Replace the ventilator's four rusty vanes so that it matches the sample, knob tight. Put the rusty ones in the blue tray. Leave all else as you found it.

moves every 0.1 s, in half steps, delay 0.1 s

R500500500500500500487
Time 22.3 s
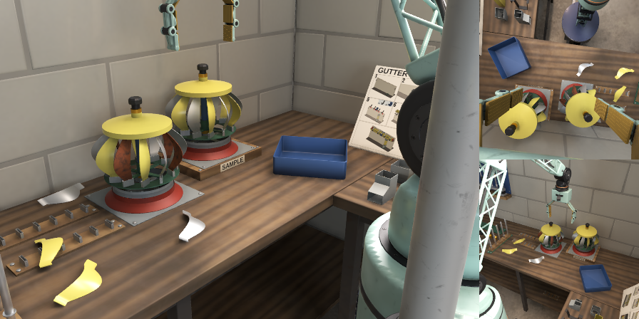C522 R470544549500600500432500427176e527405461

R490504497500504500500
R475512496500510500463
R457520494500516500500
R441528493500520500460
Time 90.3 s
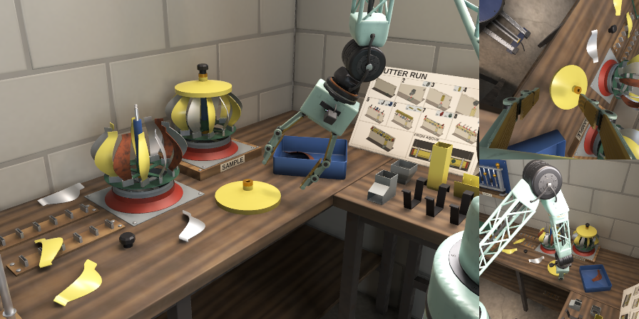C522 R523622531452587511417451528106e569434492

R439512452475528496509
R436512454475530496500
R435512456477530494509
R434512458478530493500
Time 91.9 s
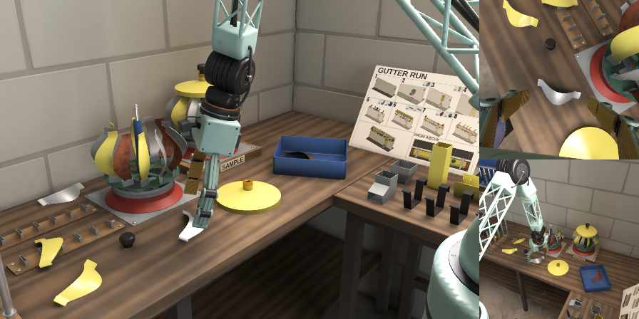C522 R465632500474597498478496597149e512439471

R490498497
hold
R500498503
hold
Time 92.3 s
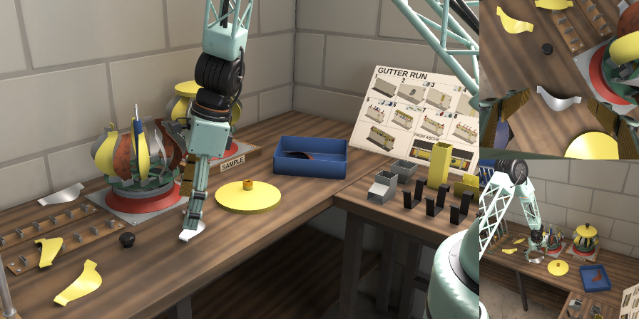C522 R462632499474597498482497598149e510439470

hold
R497512500
R494524499
R490536500500502500500
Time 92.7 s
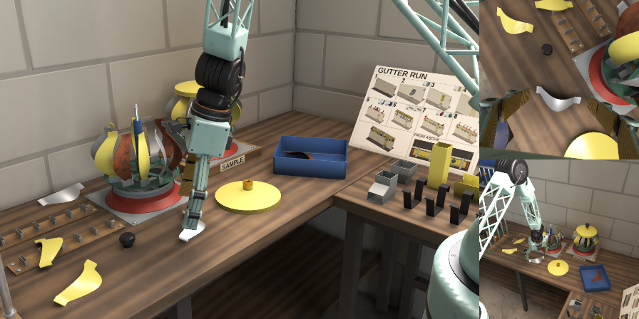C522 R462633499474597498482497598149e510440470

R490536500
R493532500
R493520500
R497508500
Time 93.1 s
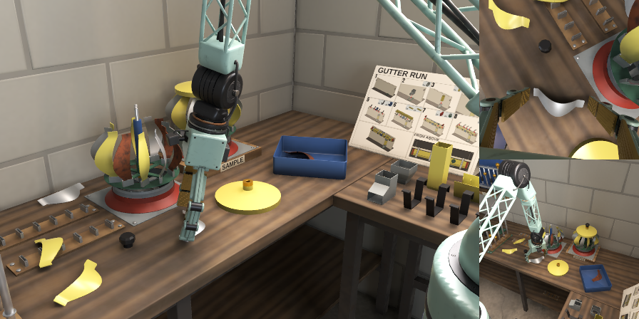C522 R460640499474597498483498599149e506446473

R498502501
hold
hold
hold
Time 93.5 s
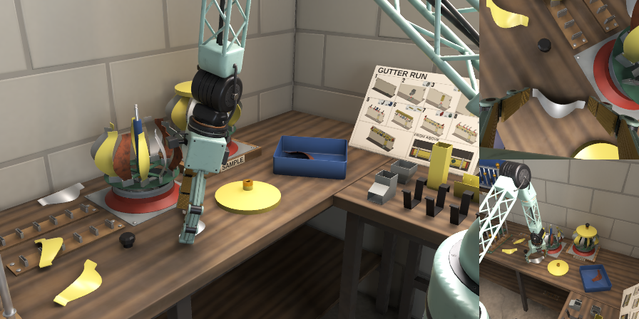C522 R460641499474597498483497599149e505447474

R499500498500500500474
hold
R500500500
hold
hold
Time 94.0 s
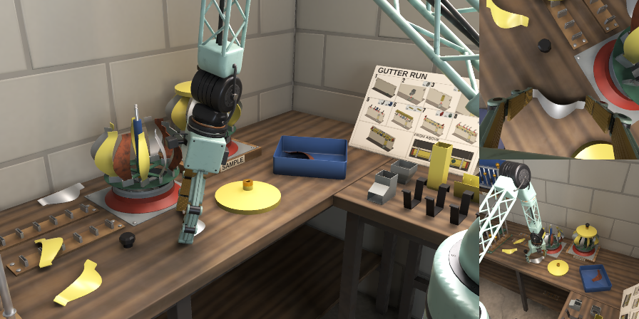C522 R460641499474597498483497599136e505447474

hold
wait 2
R500484500
R502468499500498500500
R514466495500488500500
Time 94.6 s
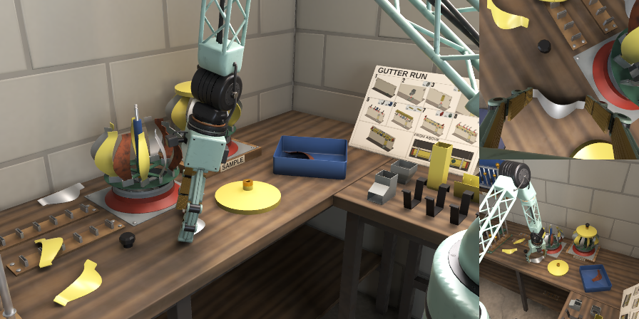C522 R459639499474597498483497599135e505446473

R524480493500476500500
R534490489498466501500
R538496485497462500500
R537500484497462500500
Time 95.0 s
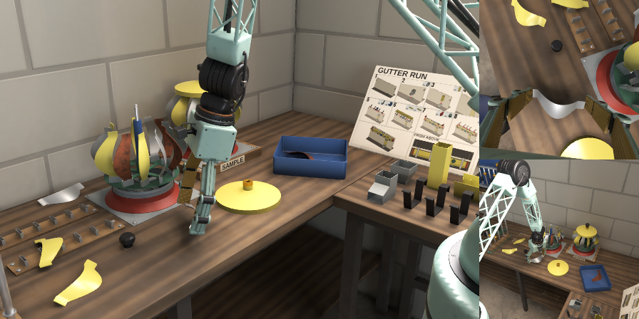C522 R465635497474596494465496594135e510441472

R536502482499462498500
R533502481499462498500
R531500478499460498500
R527500476499460498500
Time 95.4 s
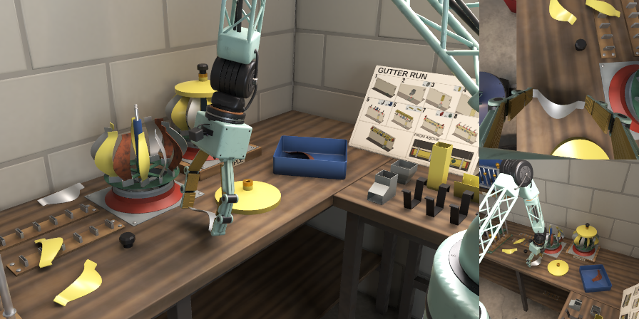C522 R472635493477596487440497580135e514441475

R524500476499462498500
R519500472499462498500
R515500470499462498500
R510500466499460498500
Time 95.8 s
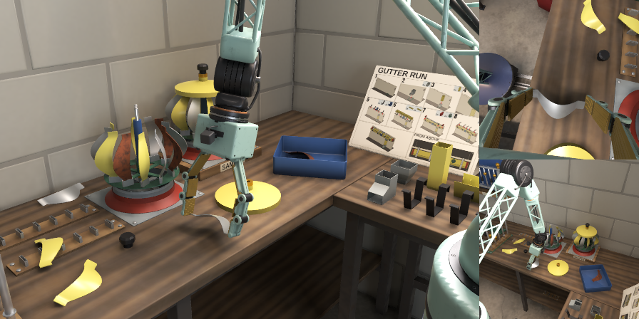C522 R477635488482596481420497560135e515441475

R506502464499462498500
R501502460500462500500
R499502457500462500500
R494500453499460498500
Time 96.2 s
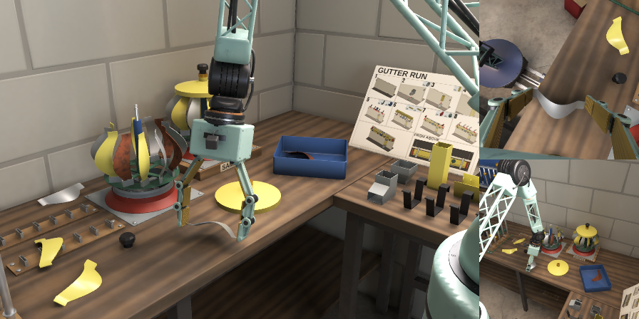C522 R478635480488596477406497535135e511441473

R489500449499460498500
R485500447499462498500
R482500447500462500500
R478502444500462500500
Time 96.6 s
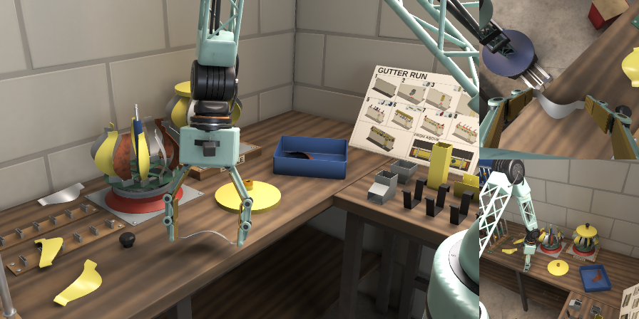C522 R475635470496597474400498507135e504441466

R476502441497462500500
R474502438497462500500
R471502437498462501500
R470506440498464501500
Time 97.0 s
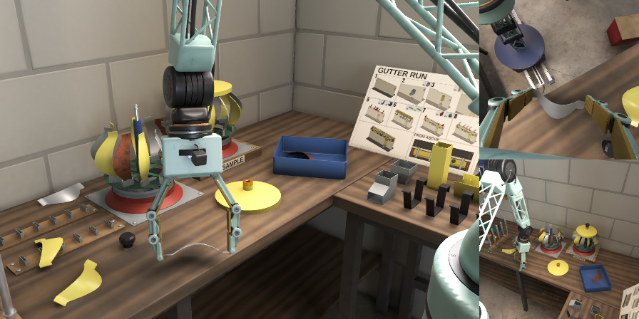C522 R470635457504596474402498479135e495441457

R471508445498468501500
R476514456498474501500
R483516468498482501500
R490522482498488501500
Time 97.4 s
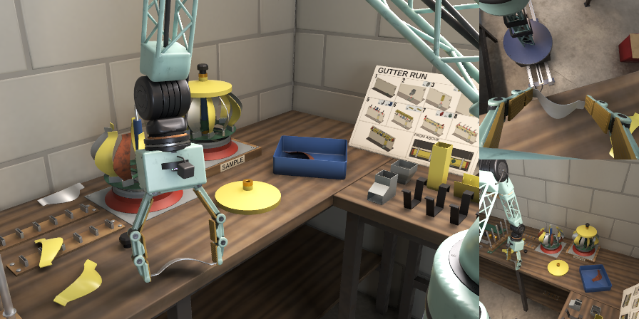C522 R464637447509597476410498457135e486443448

R496522491
R498514497
hold
hold
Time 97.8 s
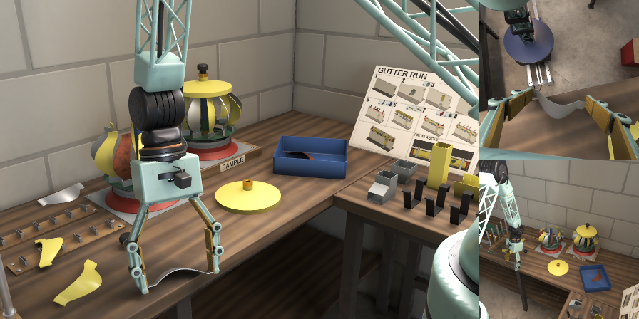C522 R463641445510596475411497454135e483446447

hold
R502500499500498500514
hold
hold
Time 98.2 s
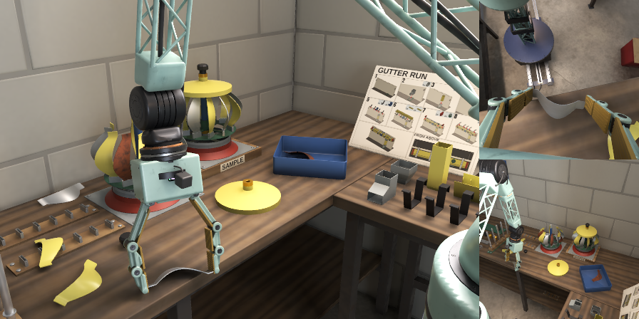C522 R463641445510596475411497454138e483446447

hold
hold
hold
R498484504
R497468510500502500491
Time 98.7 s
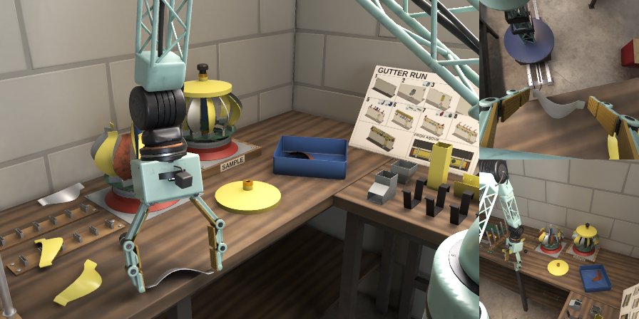C522 R463641445510596475411497454150e483446447

R500460514496504508500
R505468518489508515479
R511474522482510520500
R512478524480512524484
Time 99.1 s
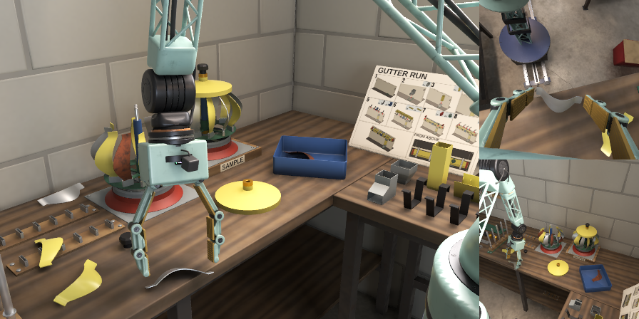C522 R464633448502596471410489457129e489441449

R513480522480514527500
R516482523478516528481
R516484523476516529500
R518488522477516531480
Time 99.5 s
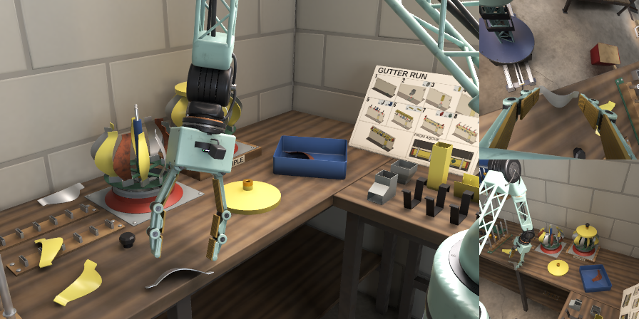C522 R467629452482589459410468469101e502440463

R518490519477516531500
R519494516476516532480
R520498515475516530500
R522502511475516530481
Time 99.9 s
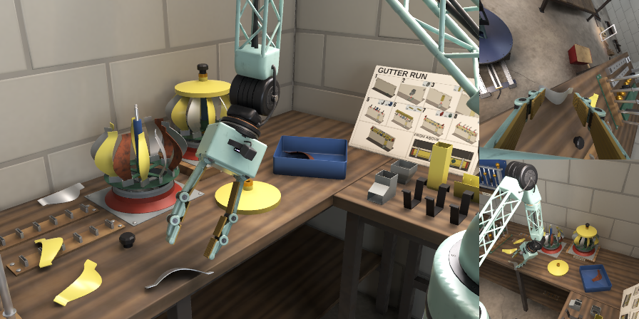C522 R470627456459576450417446485072e515445480

R522504507477516531500
R523506506477516531480
R524508503477516531500
R526510502476514532482
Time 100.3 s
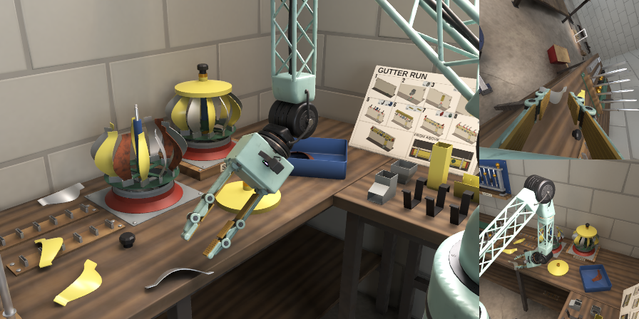C522 R475628458439557445430429504043e527460499

R528510498475514530500
R528512495476514529488
R527512493477516531500
R527516493477516531496
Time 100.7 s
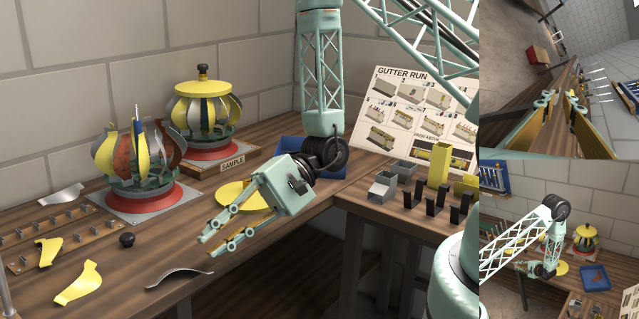C522 R481630457423534445448418522022e538481517

R527526493478514528500
R525538490478512525500
R516548489483510521500
R509552489487508516500
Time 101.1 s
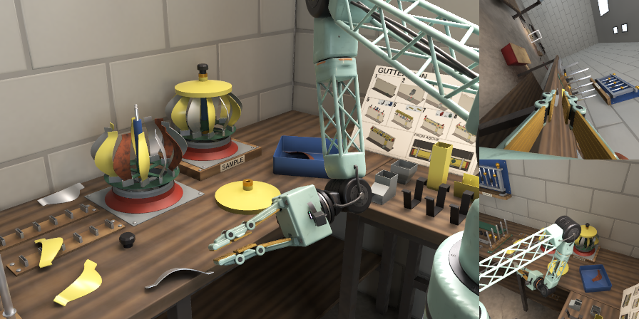C522 R486636456414511450467414539018e549510530

R495540486492504510500
R485526486496502505500
R478510486
R476504487
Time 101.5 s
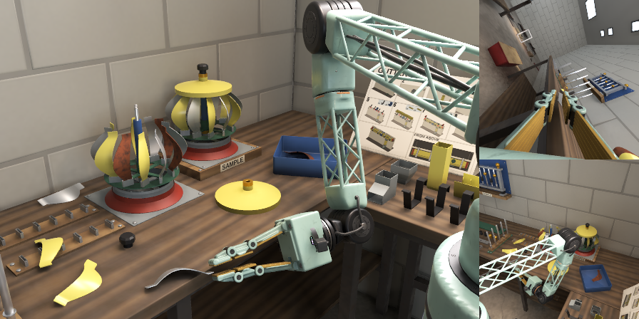C522 R484644453412501452475414544018e549531534

R484500492
hold
hold
hold
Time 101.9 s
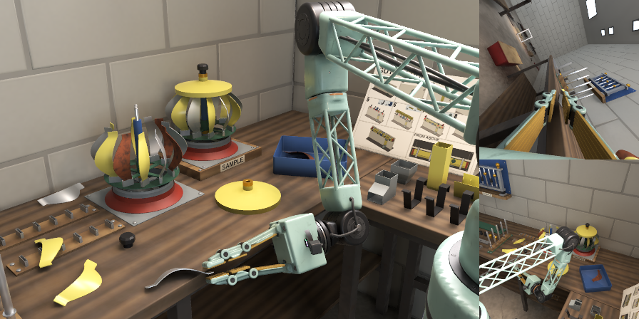C522 R482644452412502453474414544018e544532533

R500500500500500500481
hold
hold
hold
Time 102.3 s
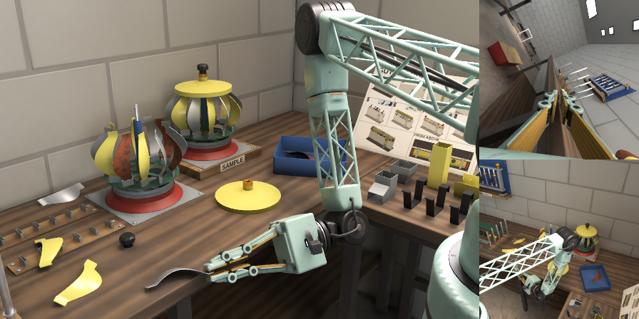C522 R482644452412502453474414544003e544532533

hold
hold
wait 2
R500482500
R495464503500500497500
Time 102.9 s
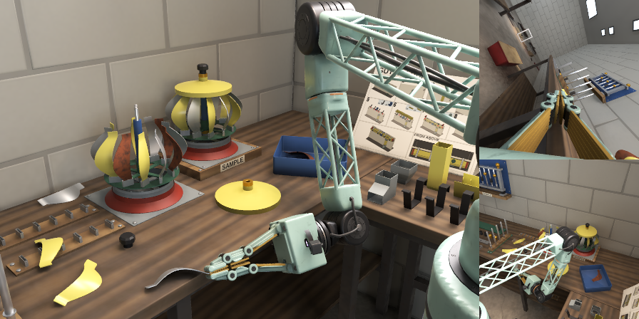C522 R482644452412502453474414544000e544532533

R483446517504500492500
R469438532508498487500
R460436540511496485500
R457440543513496484500
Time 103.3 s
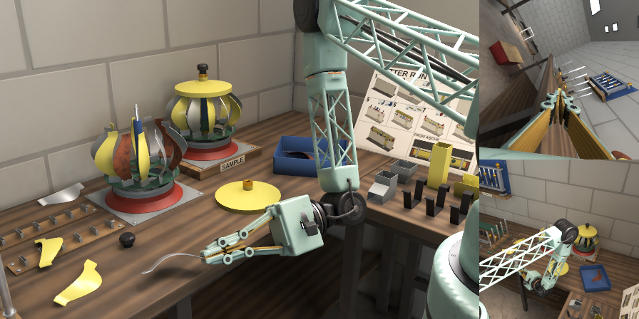C522 R478634455412508453470414541000e542514529

R457442543513500484500
R457440543513500484500
R458438544513500484500
R455438547513500481500
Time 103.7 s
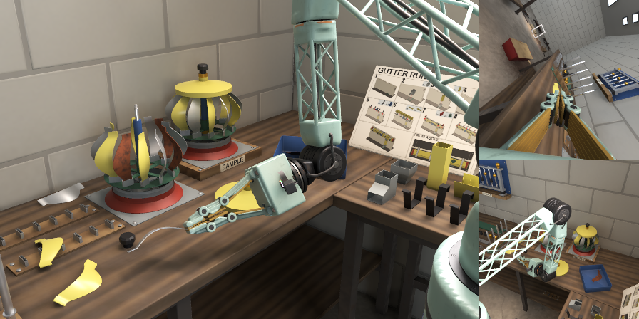C522 R470621464416524452458415533000e536484517

R454436549513500481500
R454434549515500480500
R452430553515500480500
R448424558517500479500
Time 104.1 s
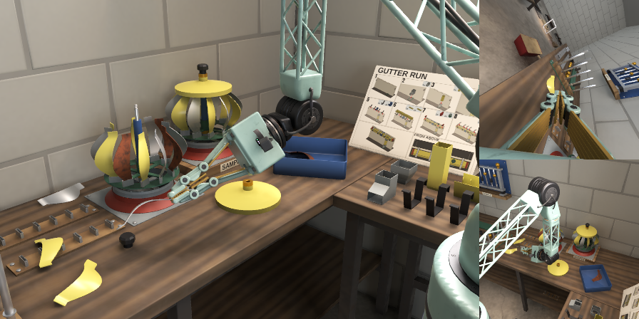C522 R460608475421540453445420524000e533457501

R446420562518500477500
R447420564520500476500
R450422564519500475500
R451422566517500476500
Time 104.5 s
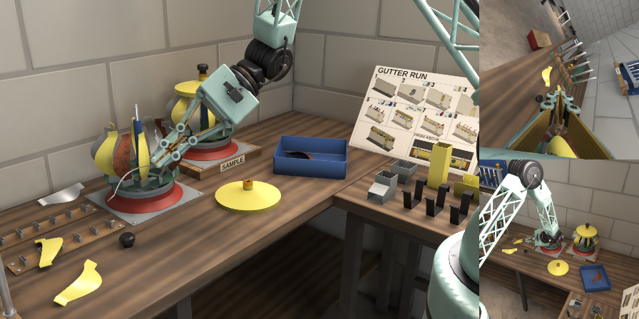C522 R450592487431558457432429514000e532435481

R452420568518500477500
R451422566519500479500
R454420567518500477500
R456422570518500477500
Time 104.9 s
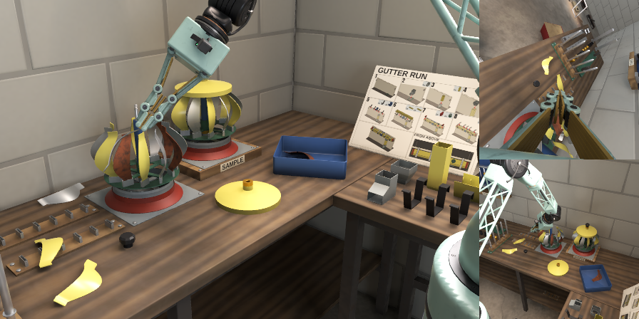C522 R440575501443574464419441505000e531424466

R457426571518498477500
R457432574520498476500
R455444578520498473500
R454456584520498473500
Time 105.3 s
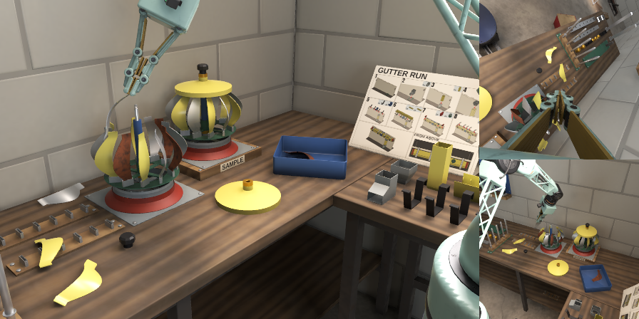C522 R431559516459587473410457497000e526422460

R454472591522498472500
R455486595524498471500
R455500595525496470500
R458514593523496469500
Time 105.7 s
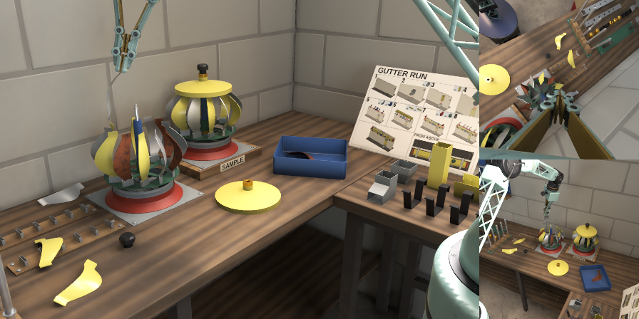C522 R422551535479597485403477491000e514431463

R465536579520498473500
R473558563518498480500
R484584536512498489500
R495602518
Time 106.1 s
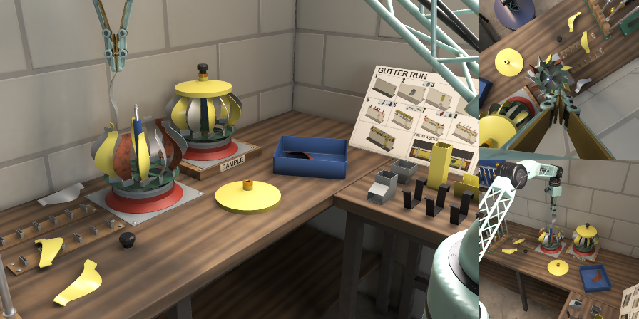C522 R414556551498600497401497488000e498451471

R502614506504500499500
R503612500
R503592498
R503564498
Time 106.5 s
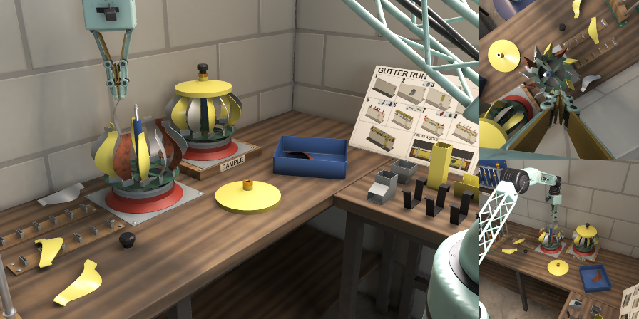C522 R413576554500600500401500488000e493458474

R503532498
hold
R502502499
hold
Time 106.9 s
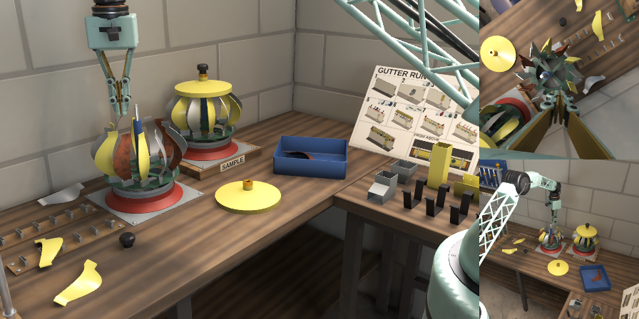C522 R413585554500600500401500487000e492460475

hold
R500506500
R500512500500502500500
R500516500
R500516500
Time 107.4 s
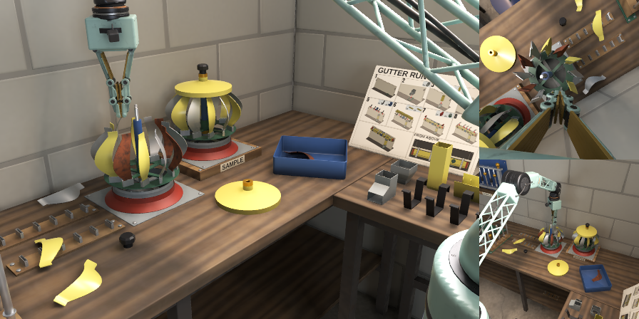C522 R413586554500600500401500488000e492461475

R500510500
hold
hold
hold
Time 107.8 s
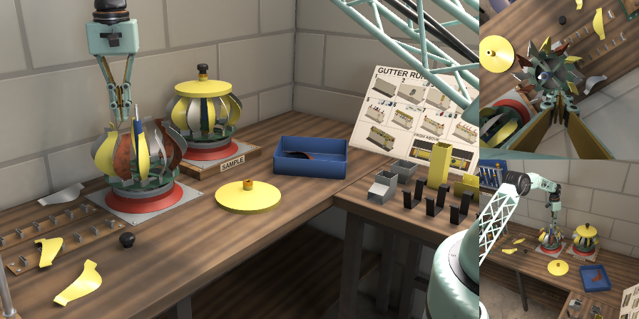C522 R413588553500600500401500488000e491462475

hold
R497506500499500498500
R496512501499500496500
R494516499501500494500
R494514499
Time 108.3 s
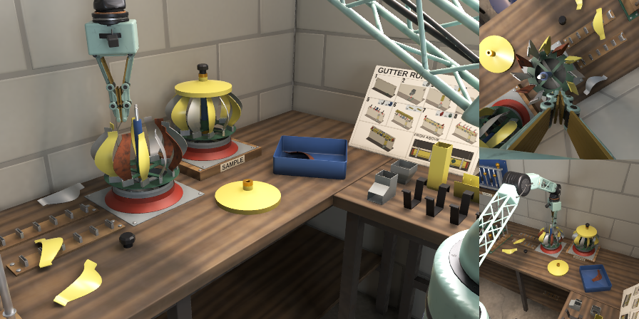C522 R413589554501600500401501488000e491463476

R497506500500500497500
R498502501500500500510
R500500500500500500508
hold
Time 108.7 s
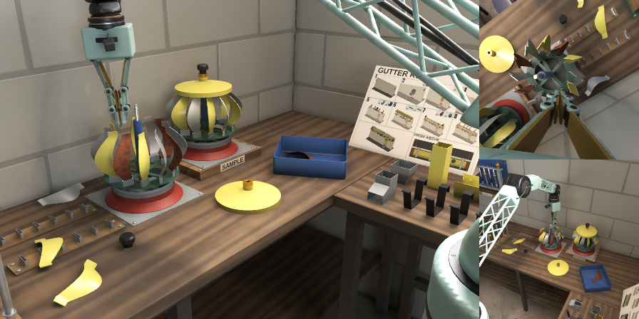C522 R412591554503600500401503488000e489466476

hold
hold
hold
R500486500
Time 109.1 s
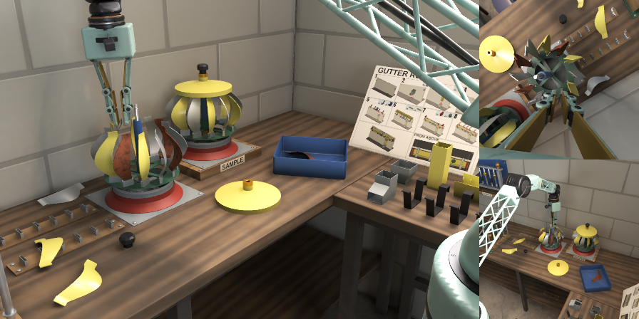C522 R412591553503600500401503488014e489465476

R502472503500500500505
R521460517498500501500
R545464529497500502512
R569474532496500505500
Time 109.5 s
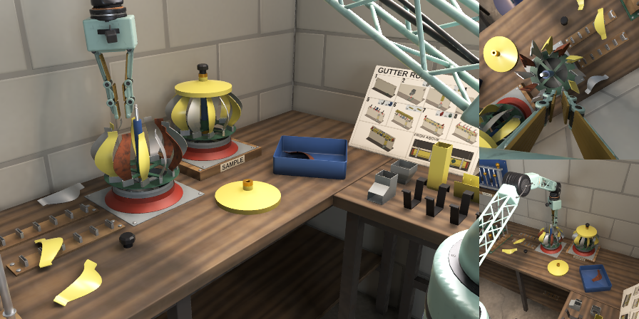C522 R415585556503600500401503488021e490463475

R580484524495500506505
R585496506495500506500
R582506491495500503500
R562508481497500502500
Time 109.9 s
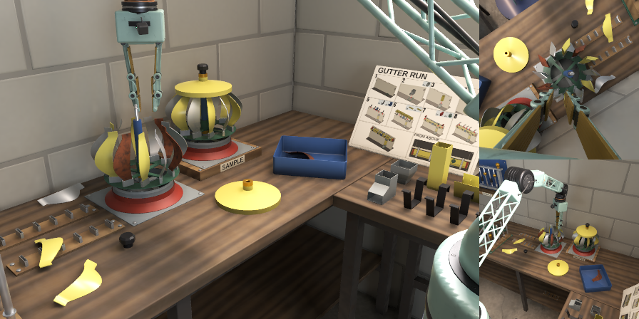C522 R431583559498600497401498488031e502454478

R542506483
R519504489
hold
hold
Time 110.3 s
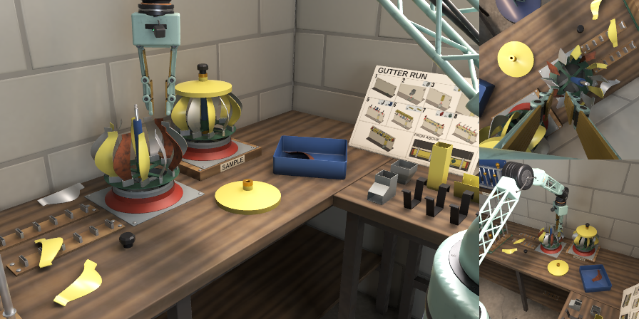C522 R439584556497600497401496488031e508447477

hold
hold
R501500502
hold
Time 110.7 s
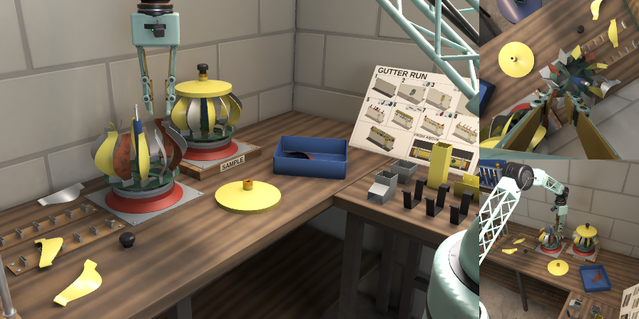C522 R439584556497600496401497488031e508448477

R500500503
R500500503498500501500
hold
hold
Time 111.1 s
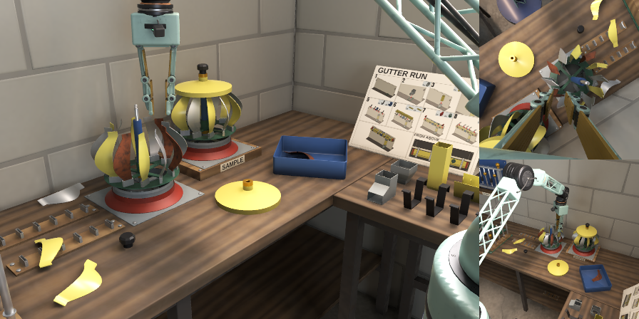C522 R439584556497600496401497488031e508448477

hold
R496512498500500497500
R492522496501500494500
R492532496
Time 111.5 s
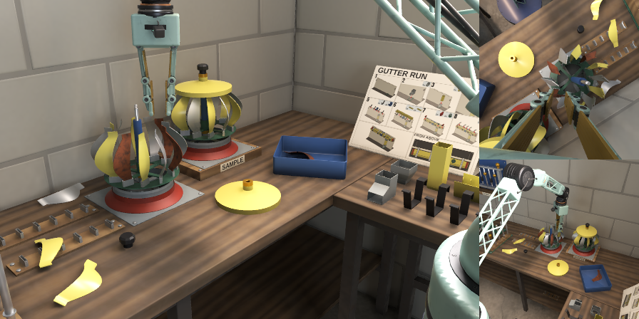C522 R439586556498600495401498488031e508449478

R499528498
R500518500
R499506498
hold
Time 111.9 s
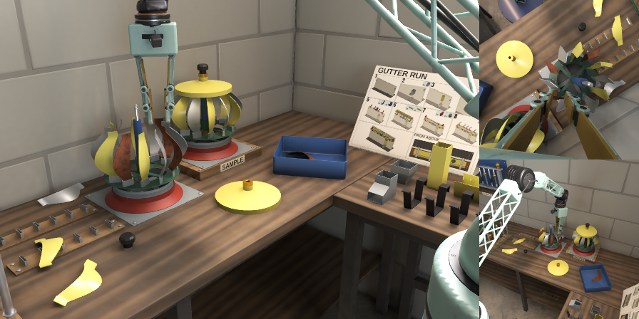C522 R438591556500600496401499488031e505452479

R500500500502500499480
R500500500
hold
hold
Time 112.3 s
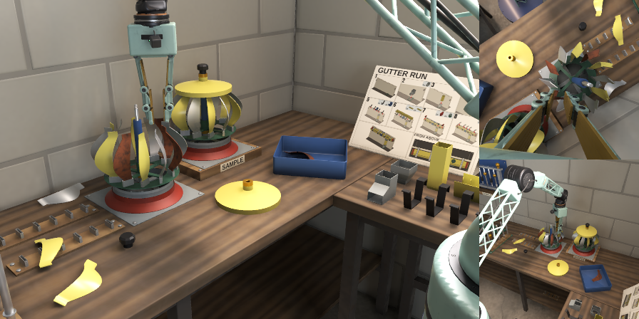C522 R438591556500600496401500488023e505452478

hold
hold
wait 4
R499498498
hold
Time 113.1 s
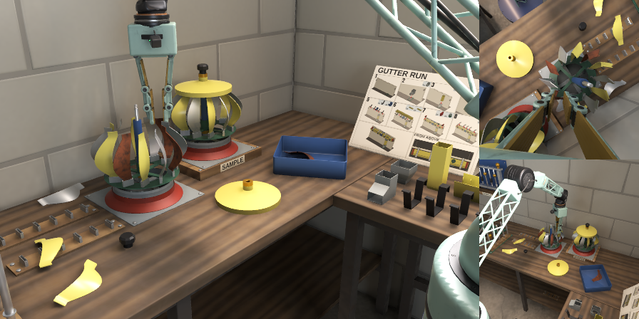C522 R438590556500600496401500488022e505451478

hold
hold
R500500500498500501500
hold
